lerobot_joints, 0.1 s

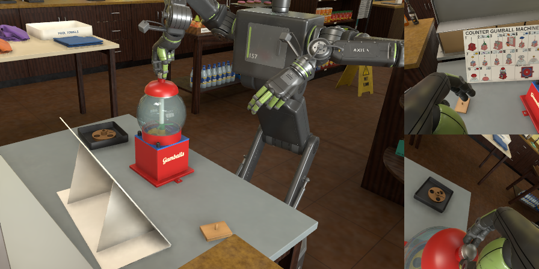R joints 131 18 -134 93 123 -102 167, 435 -202 375, 0 0 -100, -44 -90 0, 21, tips 14 26 125, 23 62 125, 7 63 125, -10 43 56, -22 41 51. L joints 112 74 -110 142 64 -49 90, 380 147 341, -1 -51 -86, -100 0 1, 70, tips 15 -5 125, 24 -89 125, 6 -89 125, -10 -41 66, -21 -39 60. Torso joints 430. Base. Camera 1319 617 722, -73 -53 -43, -60 80 5
{"right_j1.pos": 131.3, "right_j2.pos": 18.0, "right_j3.pos": -134.1, "right_j4.pos": 93.2, "right_j5.pos": 123.3, "right_j6.pos": -101.6, "right_j7.pos": 166.9, "right_grip.pos": 22, "right_thumb_x.pos": 13.6, "right_thumb_y.pos": 26.1, "right_thumb_z.pos": 124.7, "right_index_x.pos": 23.3, "right_index_y.pos": 61.9, "right_index_z.pos": 125.1, "right_middle_x.pos": 6.5, "right_middle_y.pos": 63.2, "right_middle_z.pos": 124.6, "right_ring_x.pos": -9.9, "right_ring_y.pos": 43.0, "right_ring_z.pos": 55.6, "right_little_x.pos": -21.7, "right_little_y.pos": 41.5, "right_little_z.pos": 50.7, "left_j1.pos": 111.9, "left_j2.pos": 73.7, "left_j3.pos": -109.6, "left_j4.pos": 142.0, "left_j5.pos": 63.8, "left_j6.pos": -49.4, "left_j7.pos": 90.1, "left_grip.pos": 73, "left_thumb_x.pos": 15.1, "left_thumb_y.pos": -4.5, "left_thumb_z.pos": 124.6, "left_index_x.pos": 23.8, "left_index_y.pos": -88.8, "left_index_z.pos": 125.3, "left_middle_x.pos": 6.0, "left_middle_y.pos": -89.5, "left_middle_z.pos": 125.1, "left_ring_x.pos": -9.8, "left_ring_y.pos": -40.6, "left_ring_z.pos": 66.4, "left_little_x.pos": -21.0, "left_little_y.pos": -38.9, "left_little_z.pos": 59.5, "t1.pos": 429.7, "forward.pos": 0.0, "left.pos": 0.0, "turn_left.pos": 0.0}

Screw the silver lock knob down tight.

{"right_j1.pos": 133.8, "right_j2.pos": 21.9, "right_j3.pos": -130.9, "right_j4.pos": 104.5, "right_j5.pos": 110.1, "right_j6.pos": -96.7, "right_j7.pos": 152.1, "right_grip.pos": 29, "right_thumb_x.pos": 12.6, "right_thumb_y.pos": 23.9, "right_thumb_z.pos": 124.5, "right_index_x.pos": 22.7, "right_index_y.pos": 66.3, "right_index_z.pos": 125.2, "right_middle_x.pos": 6.6, "right_middle_y.pos": 67.4, "right_middle_z.pos": 124.8, "right_ring_x.pos": -10.1, "right_ring_y.pos": 43.3, "right_ring_z.pos": 55.4, "right_little_x.pos": -21.2, "right_little_y.pos": 41.0, "right_little_z.pos": 51.5, "left_j1.pos": 111.9, "left_j2.pos": 73.7, "left_j3.pos": -109.6, "left_j4.pos": 142.0, "left_j5.pos": 63.8, "left_j6.pos": -49.4, "left_j7.pos": 90.0, "left_grip.pos": 72, "left_thumb_x.pos": 15.3, "left_thumb_y.pos": -4.7, "left_thumb_z.pos": 124.6, "left_index_x.pos": 23.4, "left_index_y.pos": -87.8, "left_index_z.pos": 125.4, "left_middle_x.pos": 6.0, "left_middle_y.pos": -89.7, "left_middle_z.pos": 125.1, "left_ring_x.pos": -9.8, "left_ring_y.pos": -40.7, "left_ring_z.pos": 66.4, "left_little_x.pos": -21.6, "left_little_y.pos": -38.6, "left_little_z.pos": 59.6, "t1.pos": 429.7, "forward.pos": 0.2, "left.pos": -0.1, "turn_left.pos": 0.0}
